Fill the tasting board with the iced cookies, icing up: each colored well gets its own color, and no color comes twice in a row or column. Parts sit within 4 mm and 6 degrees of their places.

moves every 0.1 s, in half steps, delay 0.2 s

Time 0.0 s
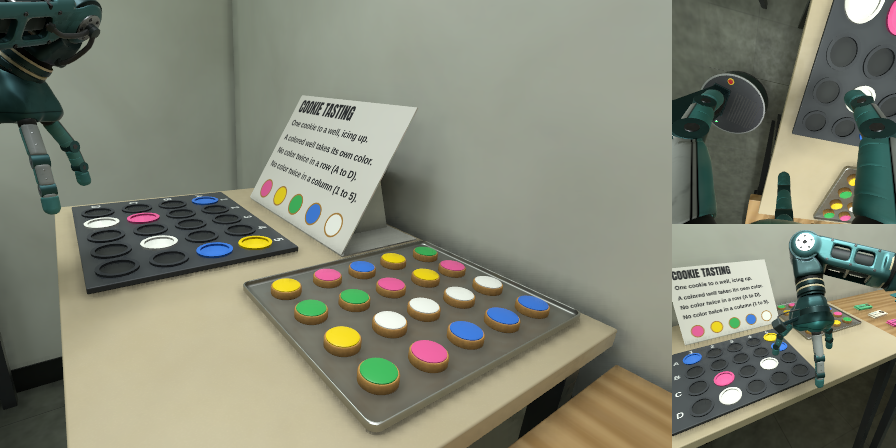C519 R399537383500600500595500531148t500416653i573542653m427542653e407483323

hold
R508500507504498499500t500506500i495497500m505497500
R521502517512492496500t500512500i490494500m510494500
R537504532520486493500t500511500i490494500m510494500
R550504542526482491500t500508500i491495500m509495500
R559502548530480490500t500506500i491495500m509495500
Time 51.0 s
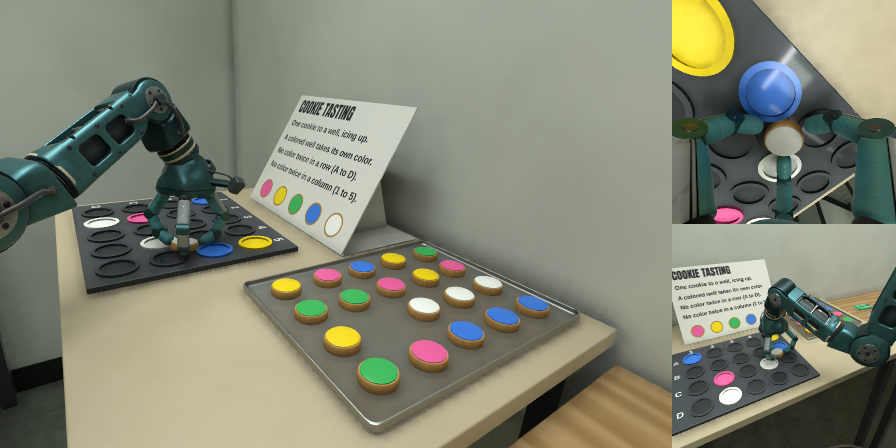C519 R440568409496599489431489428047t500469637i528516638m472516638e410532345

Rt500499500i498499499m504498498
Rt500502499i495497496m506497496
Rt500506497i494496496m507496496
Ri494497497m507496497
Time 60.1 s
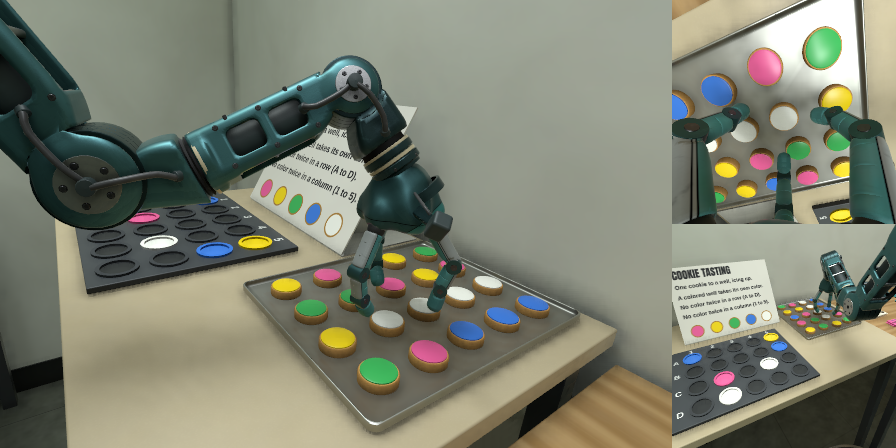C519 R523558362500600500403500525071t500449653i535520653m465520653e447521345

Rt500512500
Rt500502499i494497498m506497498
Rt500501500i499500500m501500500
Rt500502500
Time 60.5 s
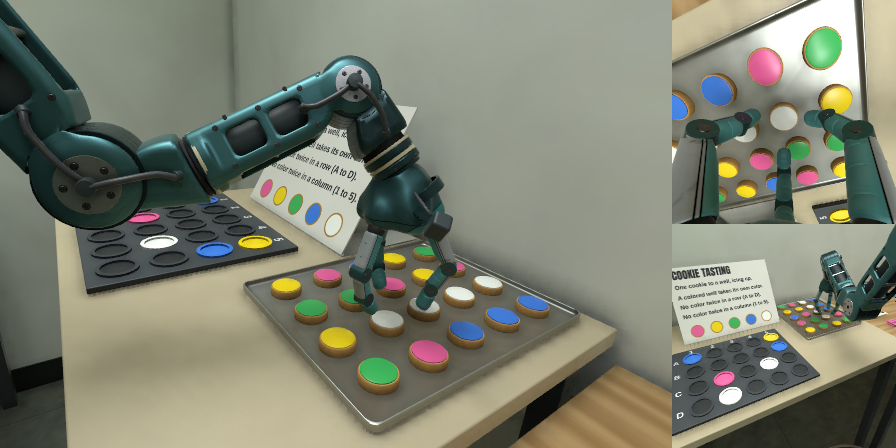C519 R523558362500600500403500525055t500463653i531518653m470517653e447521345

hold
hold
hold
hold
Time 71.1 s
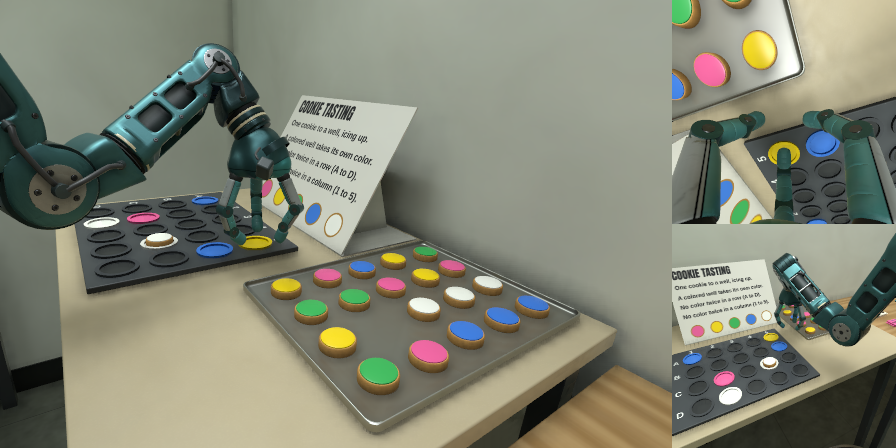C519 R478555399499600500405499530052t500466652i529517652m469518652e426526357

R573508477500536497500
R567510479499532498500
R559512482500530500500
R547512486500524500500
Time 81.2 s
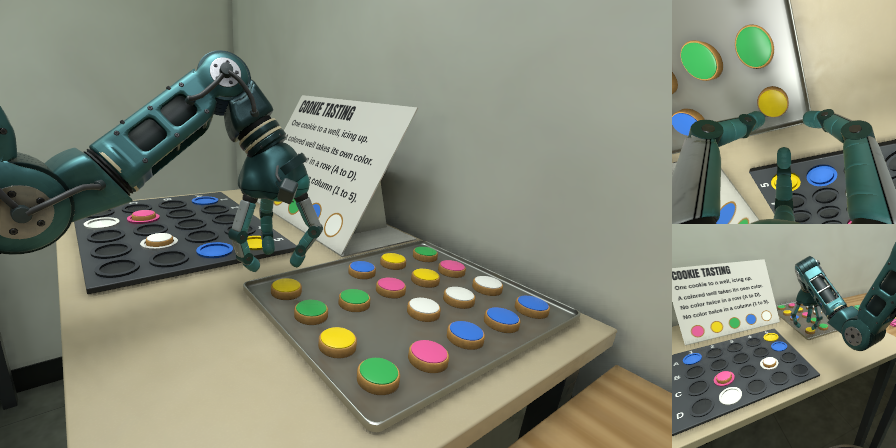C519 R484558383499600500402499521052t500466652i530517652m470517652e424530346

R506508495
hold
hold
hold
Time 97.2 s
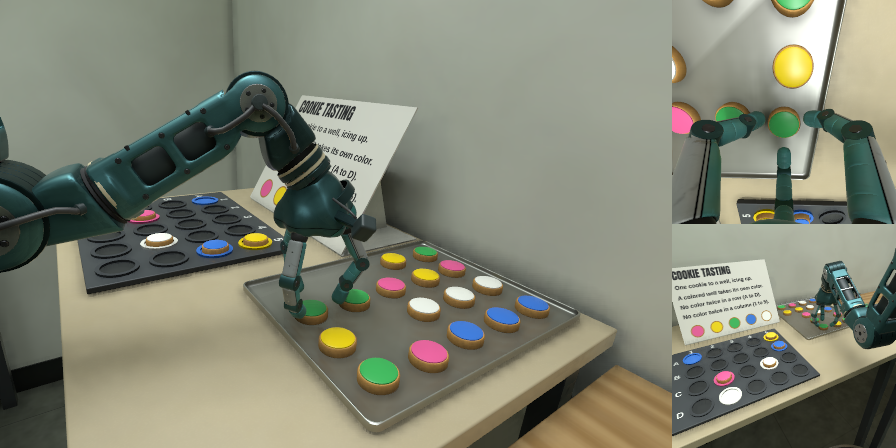C519 R498564366500600500401500486053t500466652i530517653m470517653e424531338

Rt500504500m505497500
Ri498499499m503498499
Rt500506499i493496498m507496498
Rt500509497i490494496m510494496
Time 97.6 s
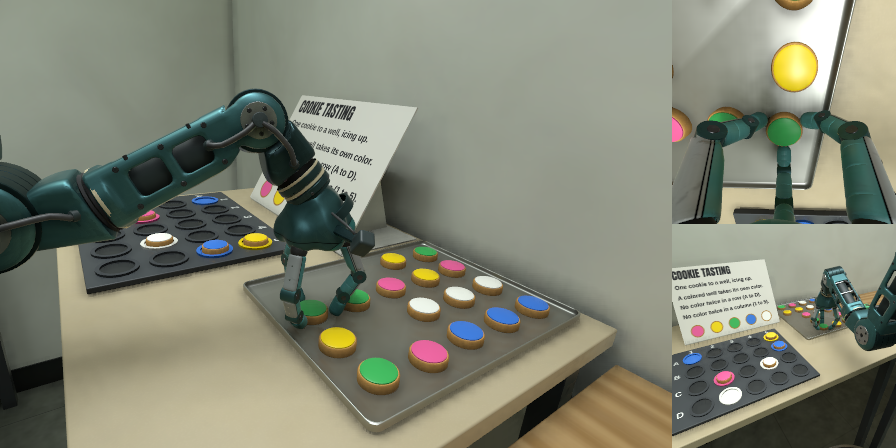C519 R498567366500600500401500486044t500470653i526515653m474515653e424531338

R500498500t500509497i489493496m511493496
R500490500
R500478500
R500468500
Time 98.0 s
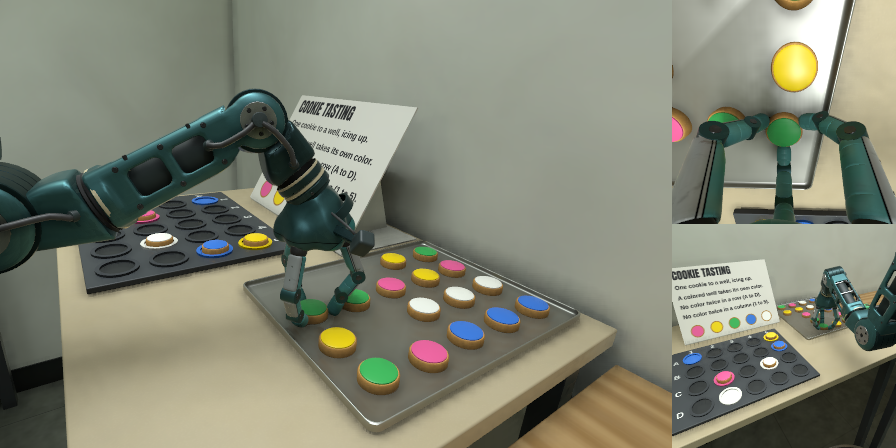C519 R498566366500600500401500486040t500472652i524514652m476514652e424531338

R500466500
R500478500
R500490500
hold
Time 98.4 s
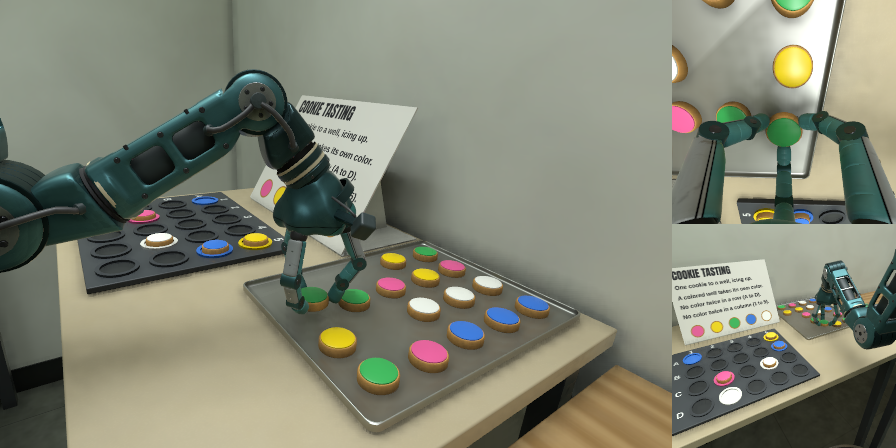C519 R498561366500600500401500486040t500472652i524514652m476514652e425531339

hold
R490494507
R478488517501496502500
R457484530500490500500
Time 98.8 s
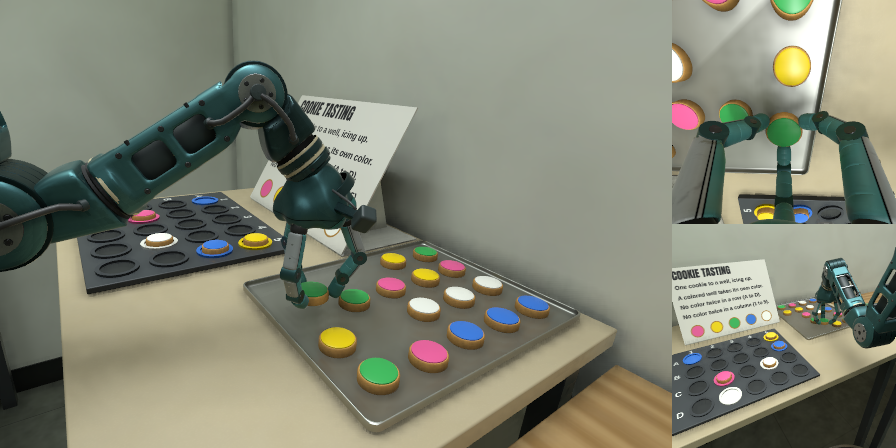C519 R497559366500600500401500486040t500472652i524514652m476514652e426530339

R439484542500486500500
R423486554500484500500
R412488562501480502500
R405490567501478502500
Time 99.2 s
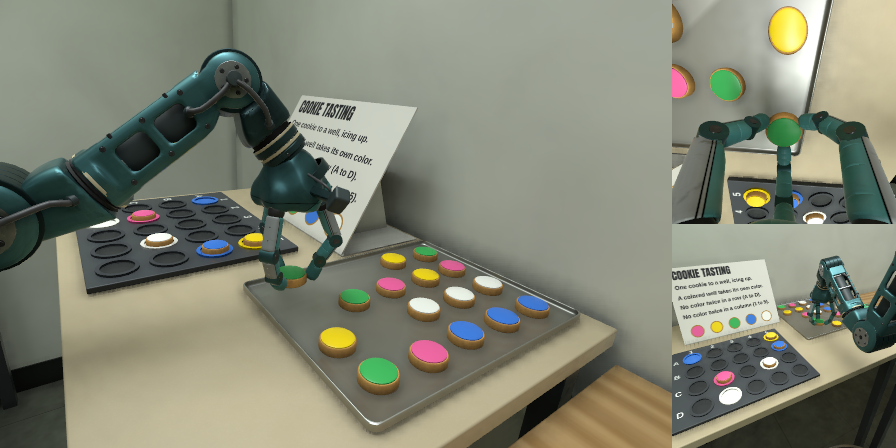C519 R486556374500600500402500478040t500472652i524514652m476514652e420532339

R405490567500478500500
R404492568501480502500
R405494567501480502500
R405496567500478503500
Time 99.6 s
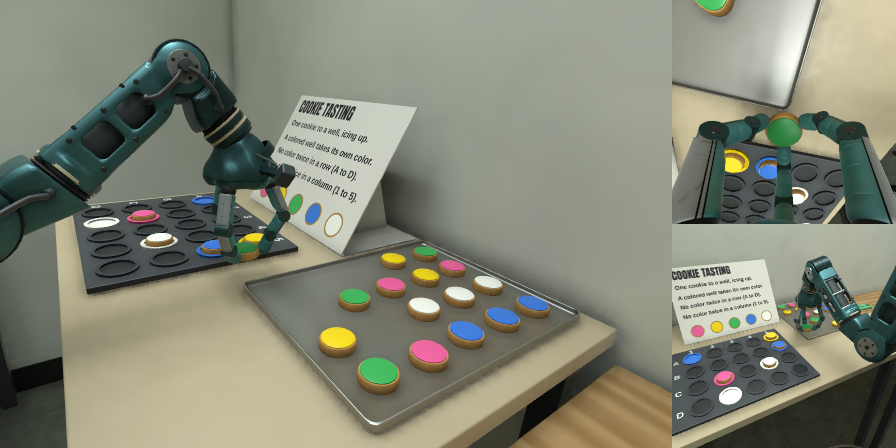C519 R466554388501600500407501463040t500472652i524514652m476514652e413533339

R405496567501478502500
R404496568501478502500
R404496568501480502500
R405498567500480503500
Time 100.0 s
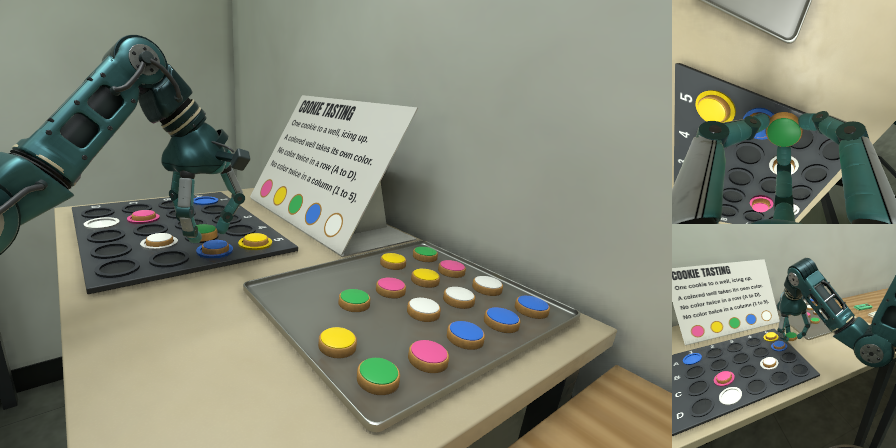C519 R449554400501600500413501451040t500472652i524514652m476514652e411533341

R407500569501478502500
R407500569501478502500
R405500567501478502500
R405502567500480503500
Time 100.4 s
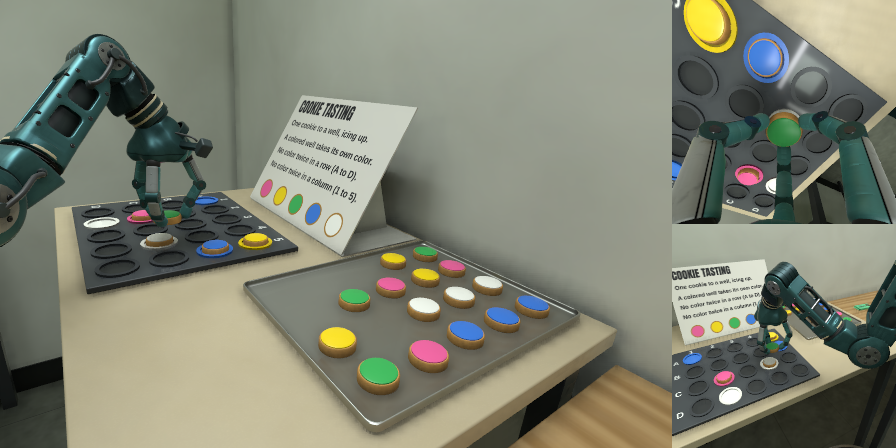C519 R427553415501600500422501437040t500472652i524514652m476514652e407531349

R405504567501480502500
R405504567501478502500
R405506567501478502500
R405508567501478502500
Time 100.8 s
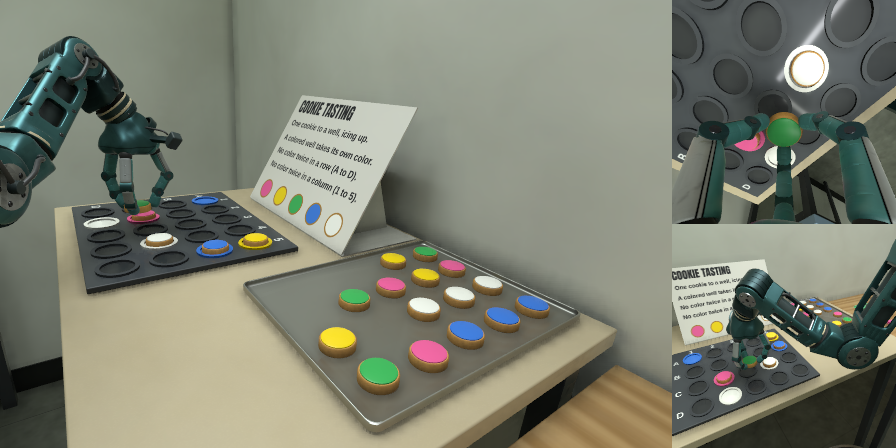C519 R407554429500600500433500426040t500472652i524514652m476514652e401528359

R407512566500480500500
R415516560500482500500
R426518551501484502500
R443522541501486502500
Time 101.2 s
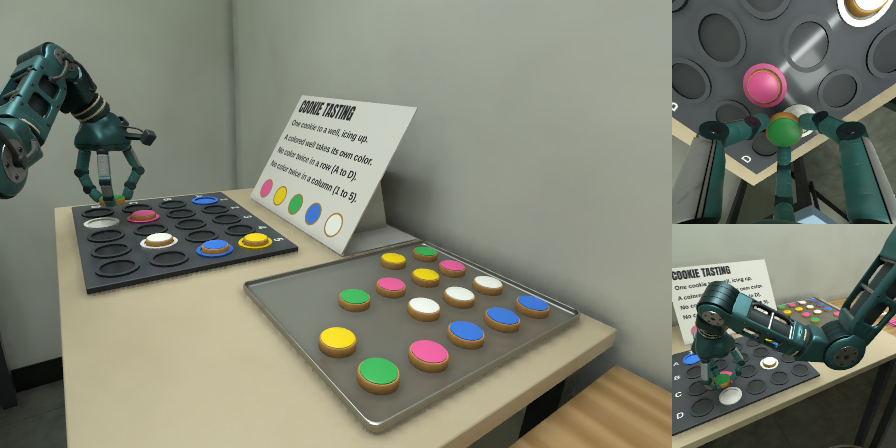C519 R388556442501600499444500417040t500472652i524514652m476514652e394523369

R457524530501490502500
R475522517
R489516508503498500500
R497510502
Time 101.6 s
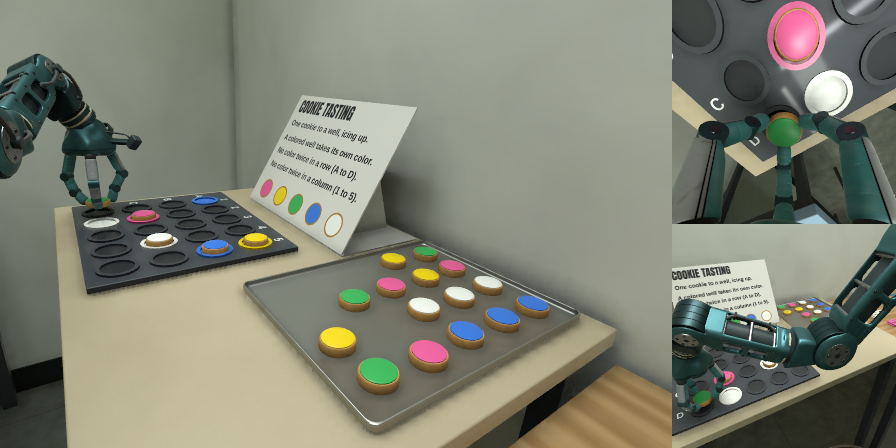C519 R379561449500600499450499414040t500472652i524514652m476514652e390520373

hold
R502500499501500502500
hold
hold
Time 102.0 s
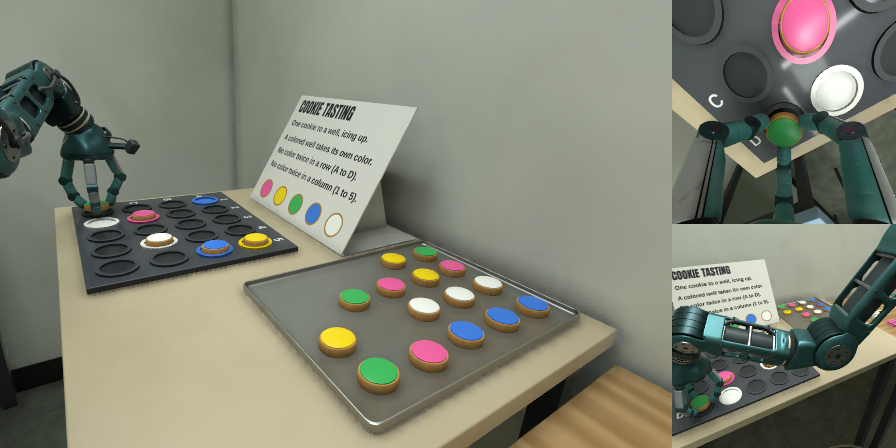C519 R378562449500600500450500413040t500472652i524514652m476514652e390520373

hold
R500506500
R499512498t500506498i492496498m508495497
R499512498t500502499i497499499m503498499
Rt500499500i501500500m499500500
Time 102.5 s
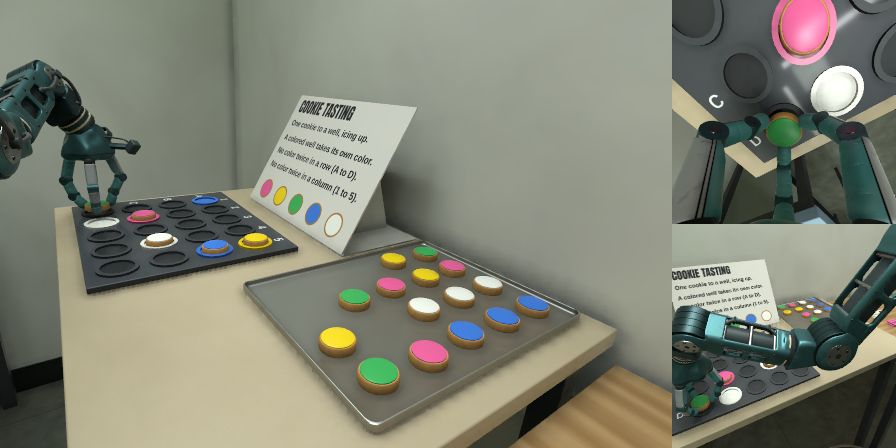C519 R379563449500600500450500413040t500472652i524514652m476514652e390521372

Rt500499500m499501500
Rt500498500i502501500m498501500
Rt500498500i502501500m498501500
Rt500498500i503502500m497502500
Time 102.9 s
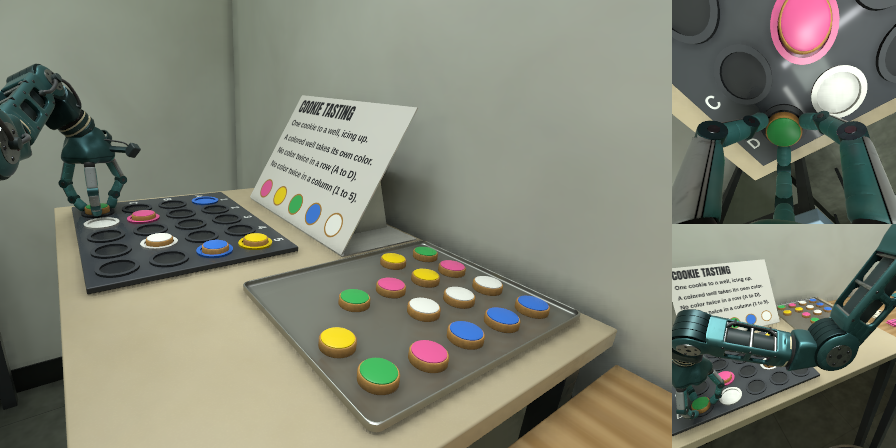C519 R378564449500600501450500413043t500470652i525515652m475515652e390521372

hold
R502500499t500498500i504502501m497502501
R502496499i505503501m498501500
R500492500
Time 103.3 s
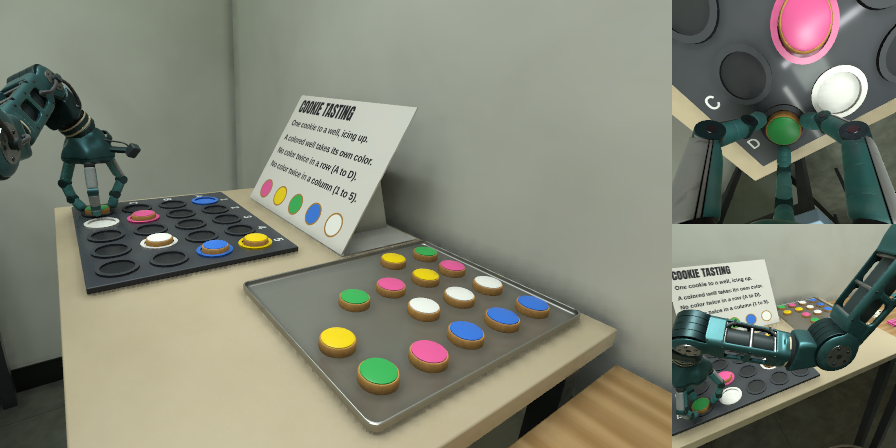C519 R378564449500600500450500413047t500467652i527515651m472516652e390521372

R501484502i501501500
R503476500
R518470491500504500500t500499500
R539470478499508498500
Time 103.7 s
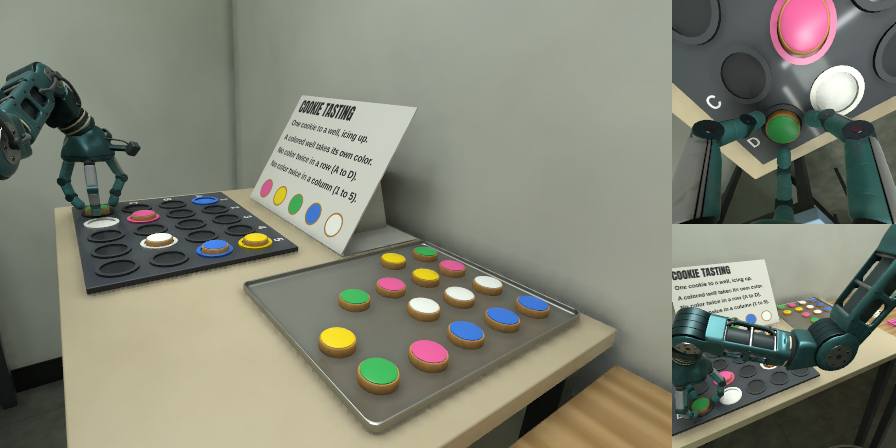C519 R379562449500600500450500413052t500466652i531518652m471517652e390520373

R567474462499514498500
R586480452500518500500
R599486445500520500500
R602490442498520501500
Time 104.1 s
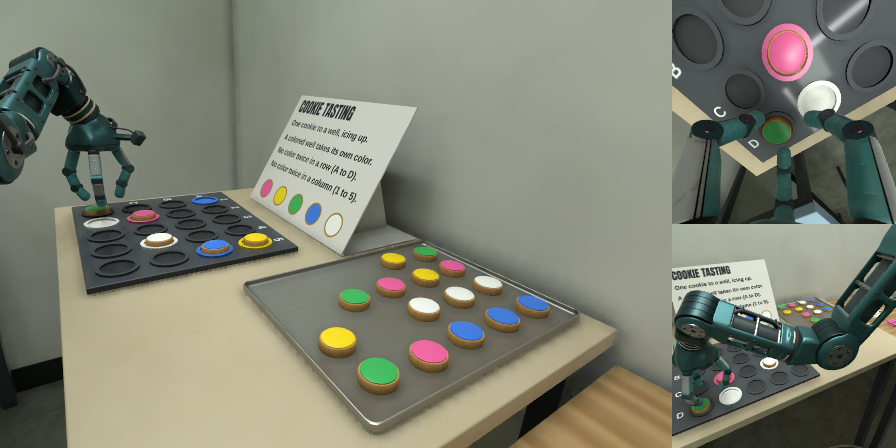C519 R388556444500600500444500417053t500465652i531518652m470517652e395524368

R602492442497522500500
R602496442499522498500
R602498445499522498500
R602498442499520498500
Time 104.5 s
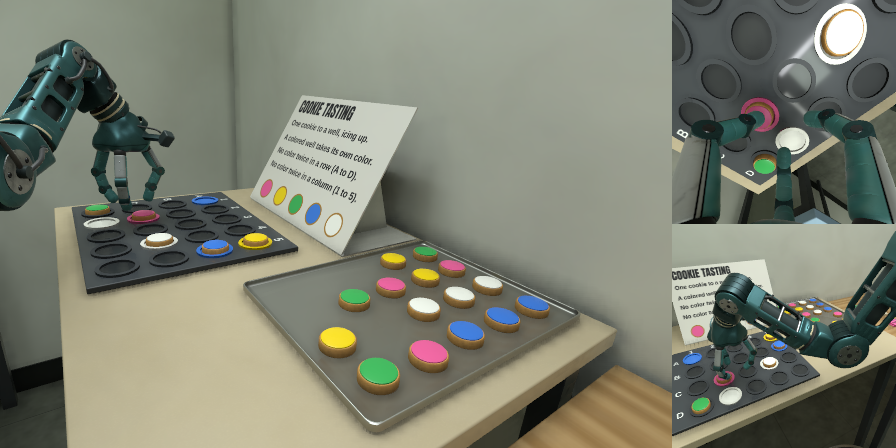C519 R409554432500600500432500426053t500465652i531518652m470517652e403528360

R600498444499520498500
R602500442499520498500
R603500444500522500500
R602502442500522500500
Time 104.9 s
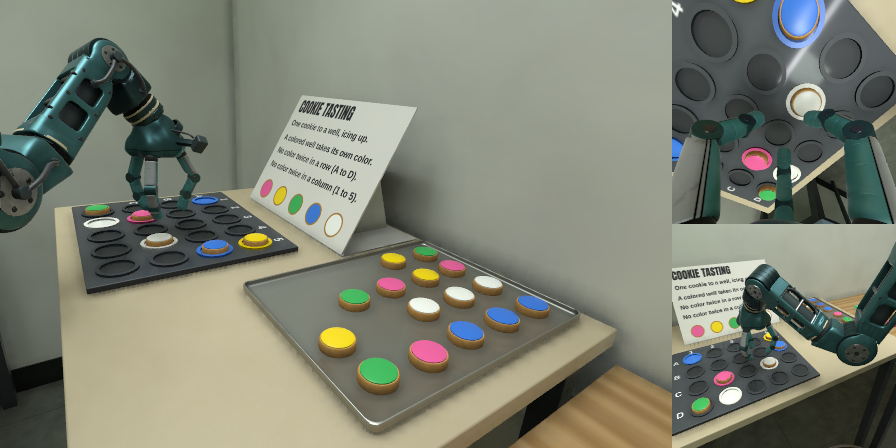C519 R430554420500600500422500437053t500465652i531518652m470517652e409530353

R602502442499522498500
R600502444499520498500
R602502445499522498500
R603504444499522498500
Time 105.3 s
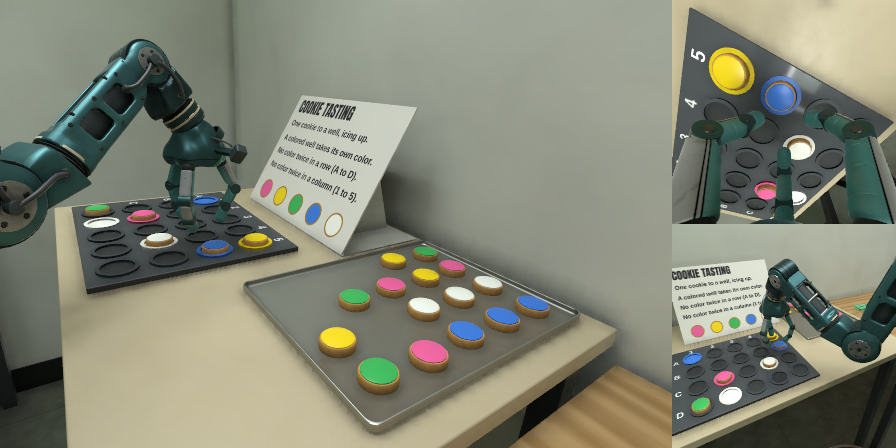C519 R451554409499600500414499450053t500465652i531518652m470517652e414531348

R603504444500522497500
R602506442500520497500
R602506442499520498500
R602506442499520498500
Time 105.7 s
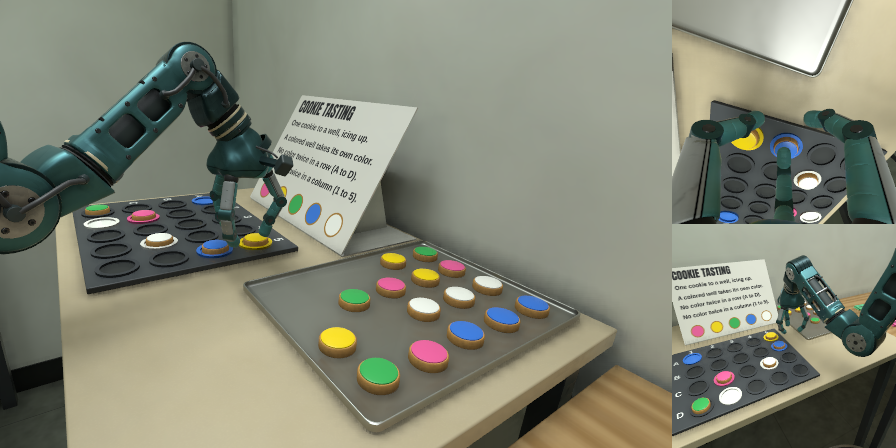C519 R470555399499600500408499462053t500465652i531518652m470517652e419531347

R602508445499522498500
R599508445499522498500
R591510448499520498500
R580510454500516497500
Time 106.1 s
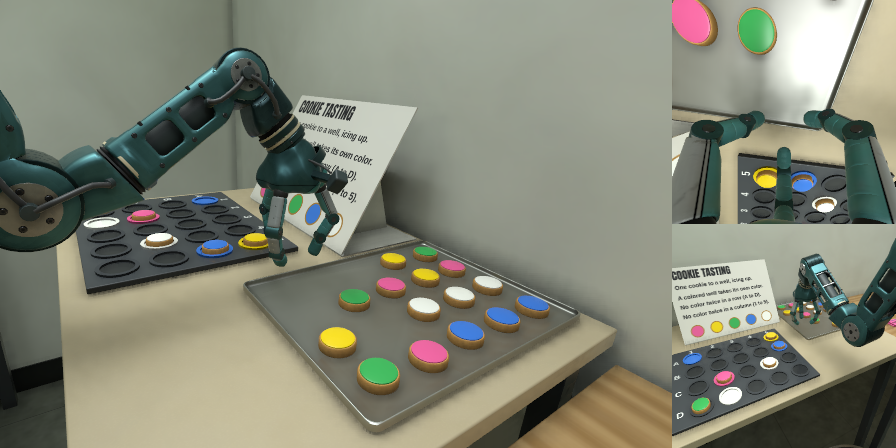C519 R493556386499600500403499478053t500465652i531518652m470517652e430528347

R565512463500514497500
R549510472499510498500
R532510483499506498500
R518510491500504500500
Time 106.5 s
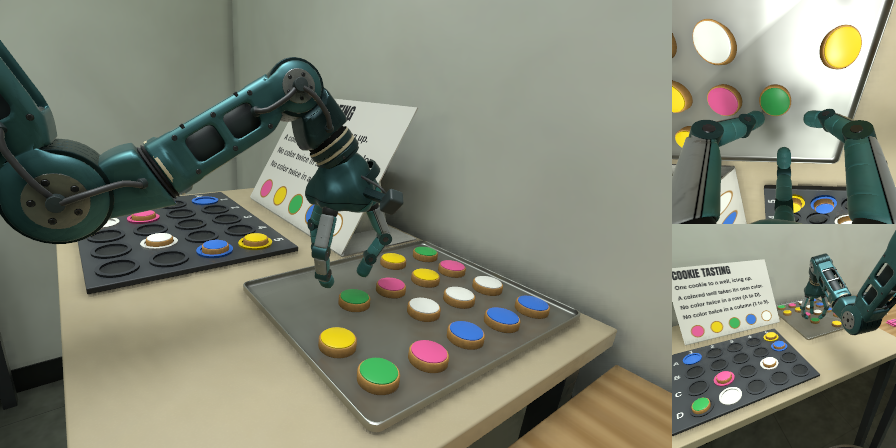C519 R507558378500600500401500488053t500465652i531518652m470517652e436526346

R508506497
hold
R500500500
hold
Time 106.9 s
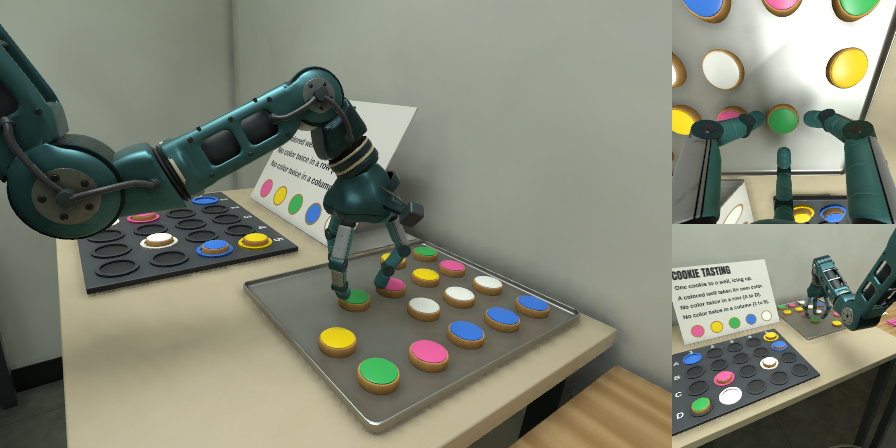C519 R512560375499600500400499491053t500465652i531518652m470517652e439525346

hold
hold
R500516500
R500530500
R500532500
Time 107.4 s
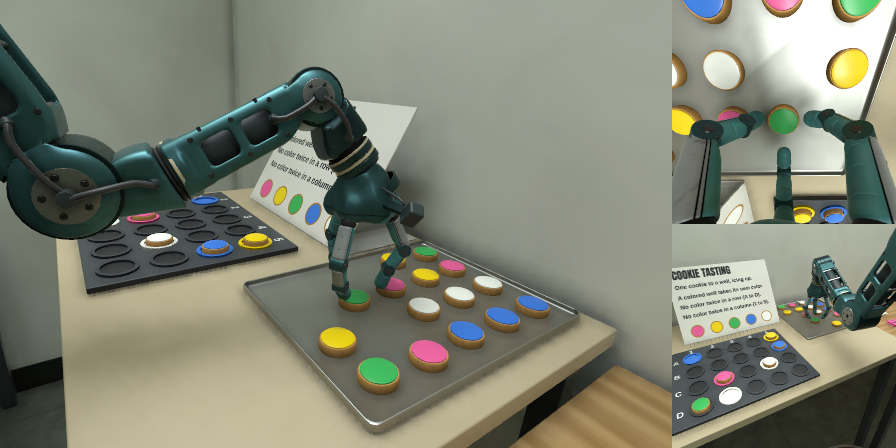C519 R512561375500600500400500491053t500465652i531518652m470517652e439525346

R500522500t500503500i498499500m502499500
R500512500t500505500i496498500m504498500
R500506500t500505500
Rt500504500i496498500m504498500
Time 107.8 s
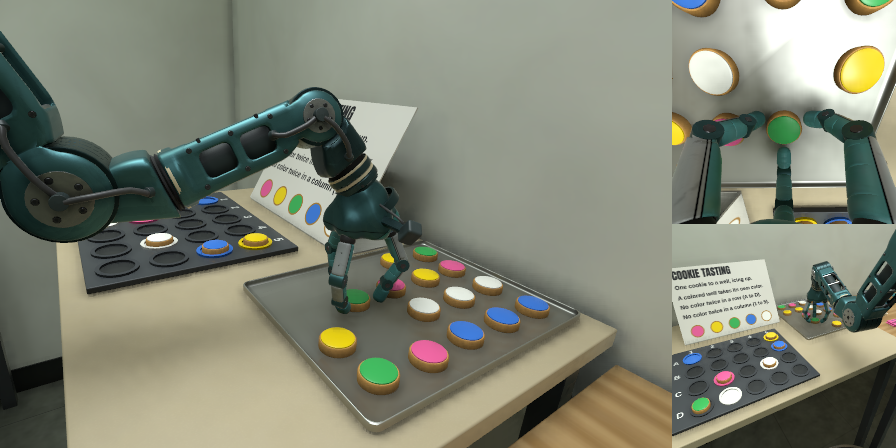C519 R512566375499600500400499491050t500467652i530517652m471517652e438525346

Rt500501500i499500500m501500500
Rt500504499i495497499m505497499
Rt500508498i491495497m509495497
R499490498t500509497i489494496m511494496
R499478498
R500468500
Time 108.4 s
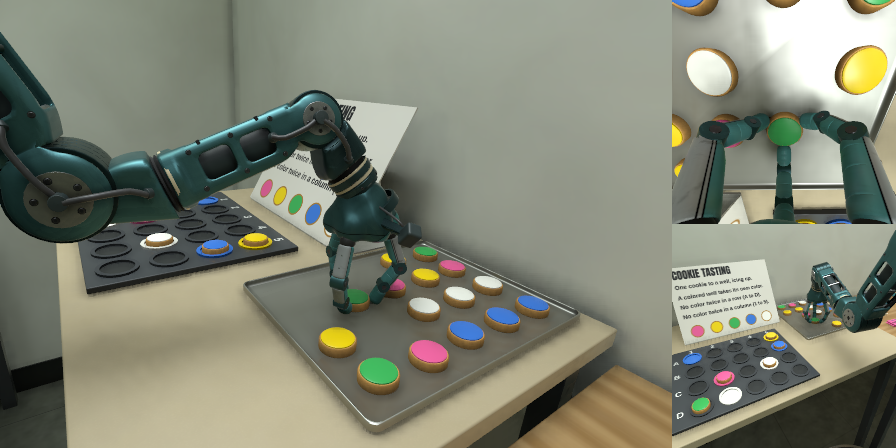C519 R512566375500600500400500491040t500472652i525515652m475514652e438525345

R501466502
R501476502
hold
hold
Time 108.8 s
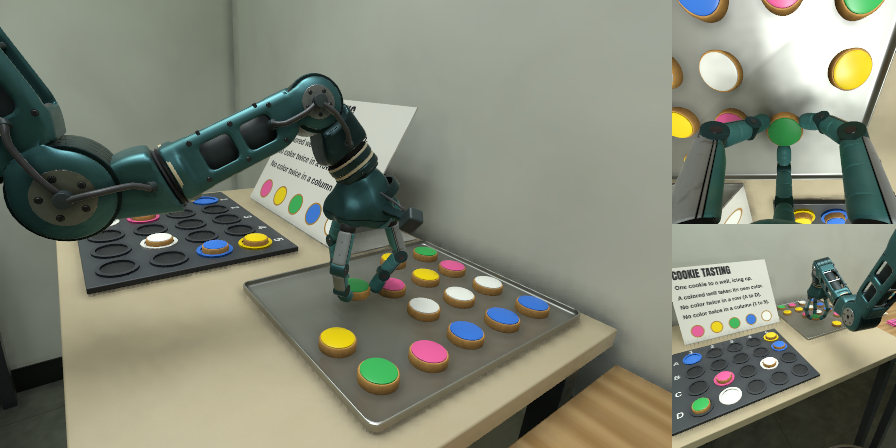C519 R512560375500600500400500491040t500472652i525514652m476514652e439525346

hold
R490492503
R478484507499498498500
R455480514499494498500
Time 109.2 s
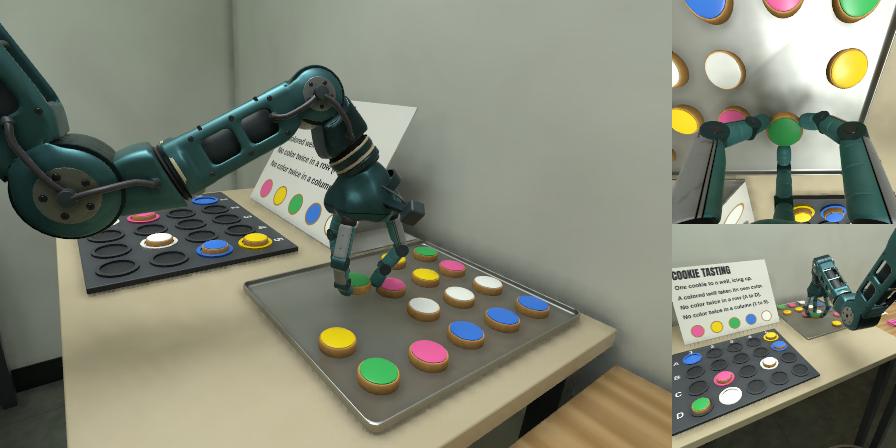C519 R512560375500600500400500491040t500472652i525514652m476514652e439524346

R436482521500492500500
R415484527501490502500
R403484531500488500500
R397488533500488500500
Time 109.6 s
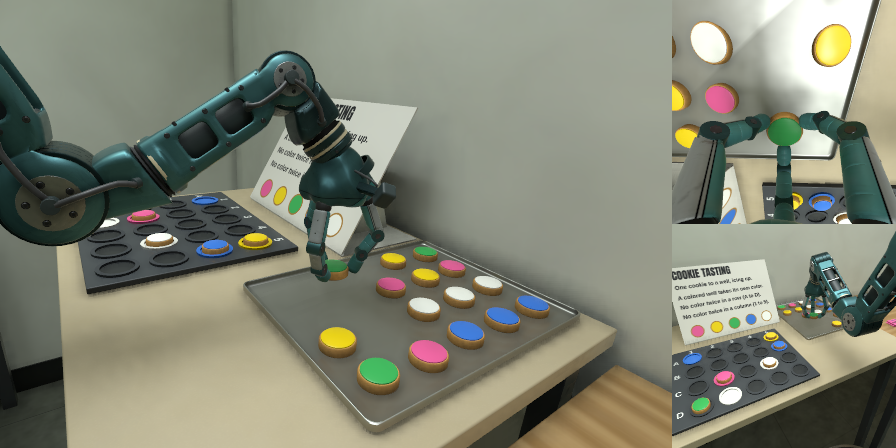C519 R500556379500600500401500486040t500472652i525514652m476514652e432528346

R395492534500488503500
R395496534500488503500
R395498534500488503500
R394500533500488500500
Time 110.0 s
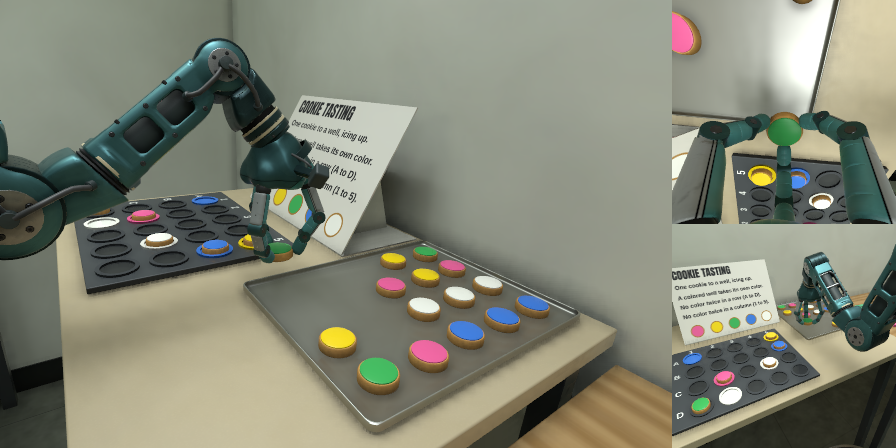C519 R479553386501600500403501478040t500472652i525514652m476514652e420531344

R394502533500486500500
R397508533500486503500
R400512534500488503500
R407518530501490502500
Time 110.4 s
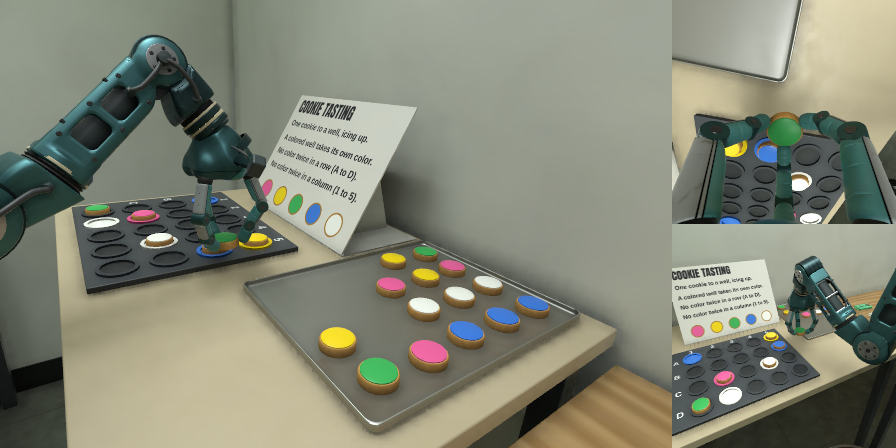C519 R460554392502600500405501470040t500472652i525514652m476514652e413532341

R419524526501490502500
R440528520500492503500
R460530513
R478526507501498502500
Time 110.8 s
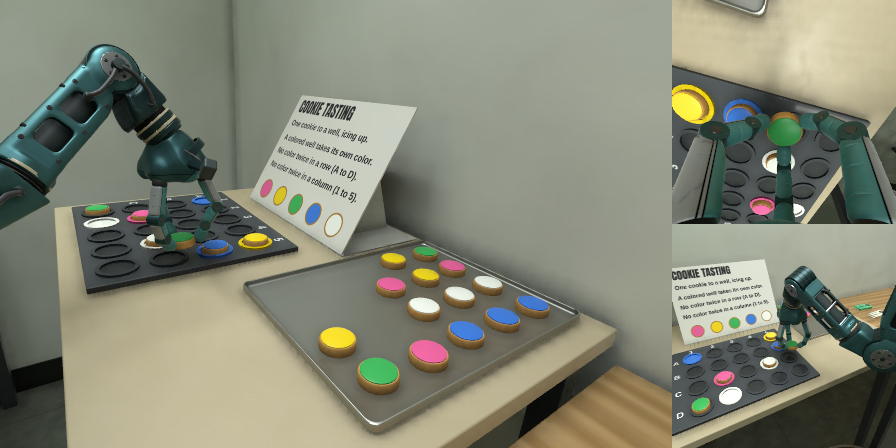C519 R442558398501600500407501463040t500472652i525514652m476514652e407533337

R490520503
hold
R500504500
hold
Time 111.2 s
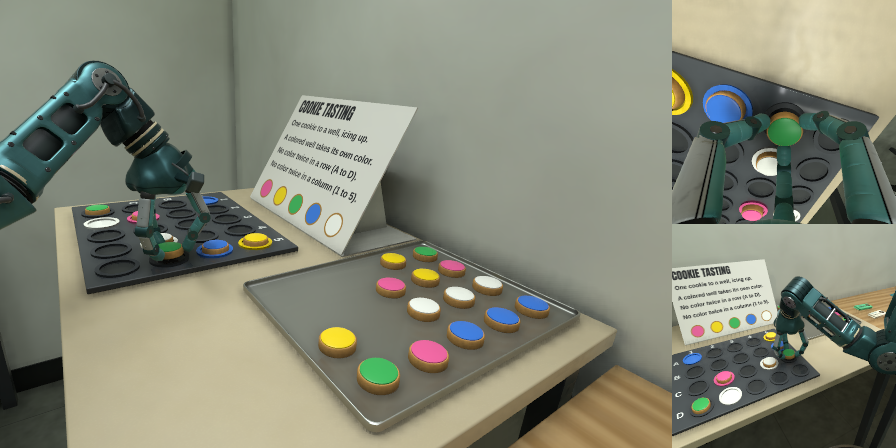C519 R437563399500600500408500462040t500472652i525514652m476514652e406534334

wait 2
R500504500
R500510500t500505498i493496497m507495497
Rt500502499i498499499m503498499
Rt500499500i501500500m499500500
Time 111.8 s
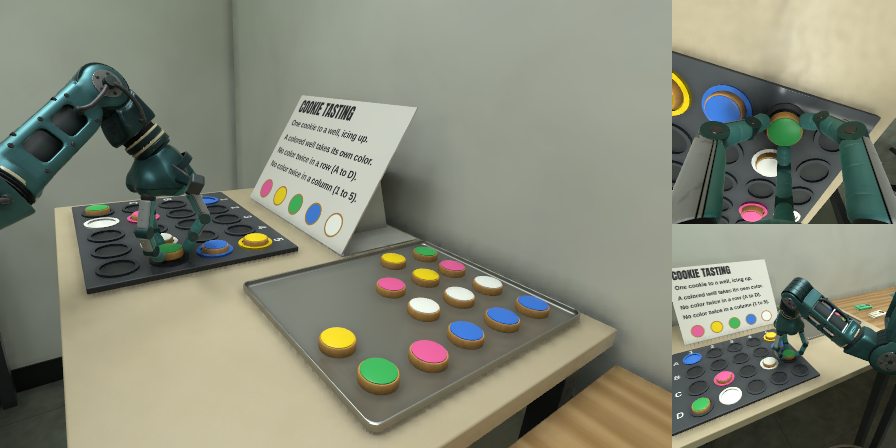C519 R437563399500600500408500462040t500472652i525514652m476514652e406534334

Rt500499500i501501500m499501500
Rt500498500i502501500m498501500
Rt500498500i502501500m498501500
Rt500498500i503502500m498501500
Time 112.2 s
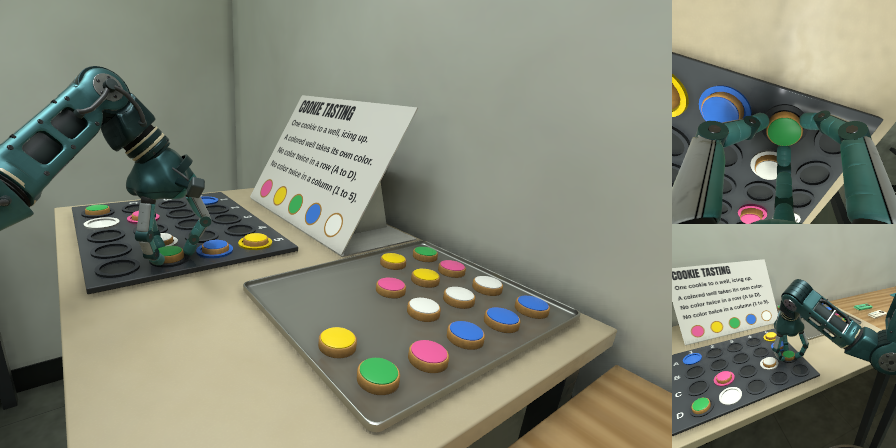C519 R437564399500600500408500462043t500470652i526515652m474515652e406534334

hold
Rt500498500i504502501m498501500
R500496500i504502501
R500492500t500498500i501501501
R500484500m499501500
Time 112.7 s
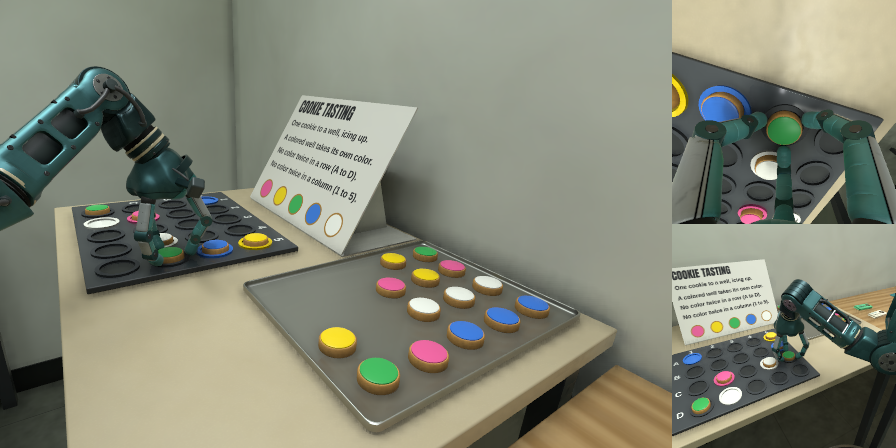C519 R437564399500600500408500462050t500467652i530517652m472516652e406534334

R503476498t500499500
R514470492500508500500t500499500
R525468483500516500500
R541472471500526500500
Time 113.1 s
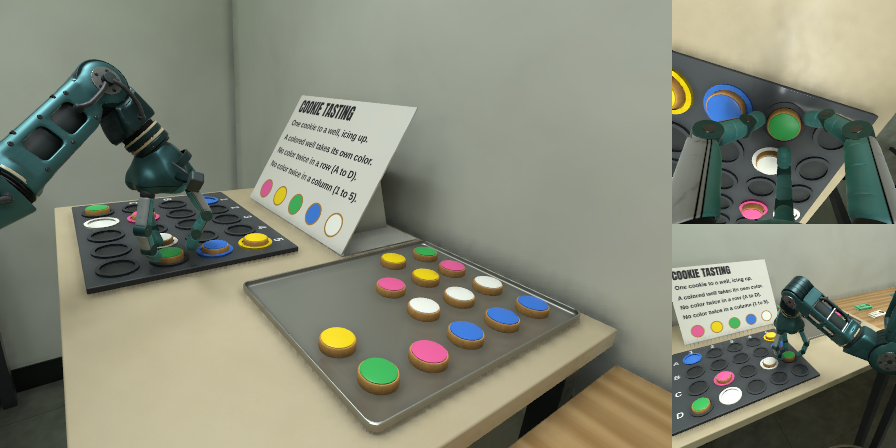C519 R437561399500600500408500462052t500466652i531518653m470517652e406533335

R554478462498534501500
R562486456498540501500
R562490456499540498500
R562494456499540498500
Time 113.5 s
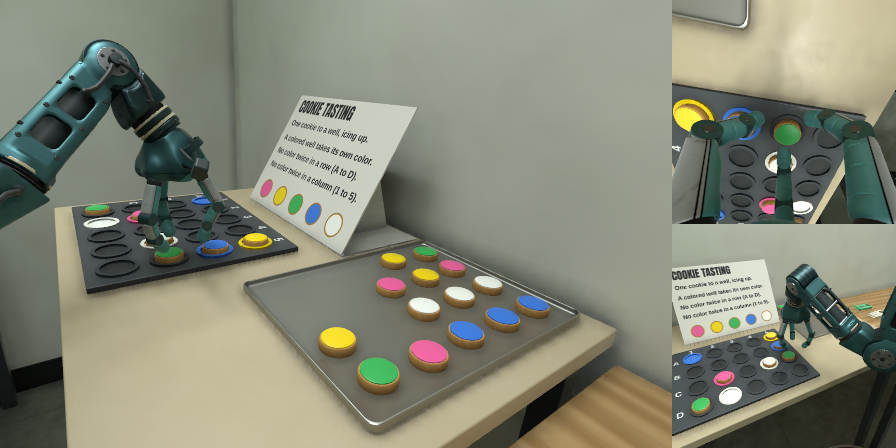C519 R447555392499600500402500481053t500465652i530518653m470517652e409533338

R563494457499540498500
R563496457499540498500
R562498456499540498500
R562500456500540500500
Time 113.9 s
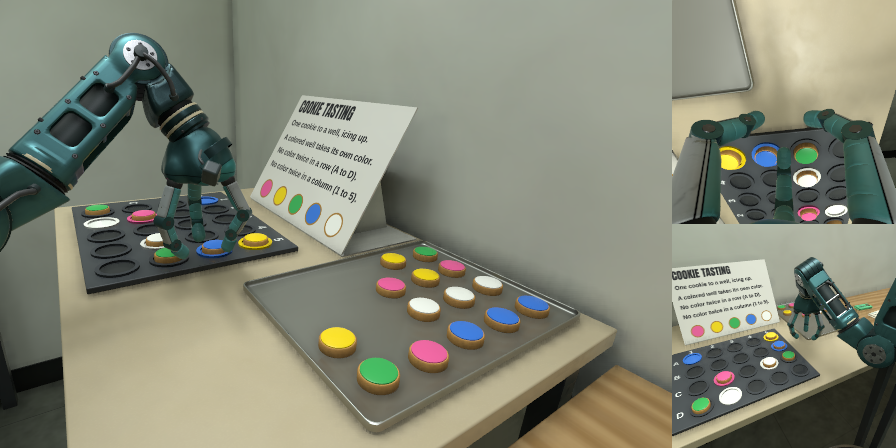C519 R460554383500600500400500510053t500465652i530518653m470517652e412533340

R562502456500540500500
R563502457499540498500
R563502457499540498500
R563502457499540498500
